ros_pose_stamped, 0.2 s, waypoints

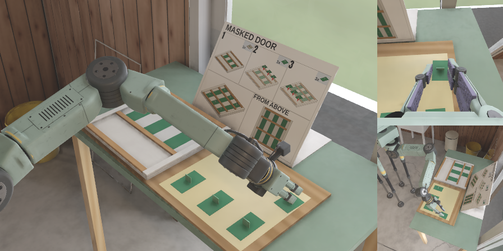R 880 -193 66, 67 10 -74, 15 -99 0, 34. Camera 273 -821 854, 39 72 -58, 88 -48 -1
pose: {position: {x: 0.8802, y: -0.1933, z: 0.0658}, orientation: {x: -0.930, y: -0.070, z: -0.360, w: 0.025}}
gripper: {position: 0.0340}

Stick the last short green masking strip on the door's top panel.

pose: {position: {x: 0.8945, y: -0.1920, z: 0.0419}, orientation: {x: -0.932, y: -0.070, z: -0.356, w: 0.028}}
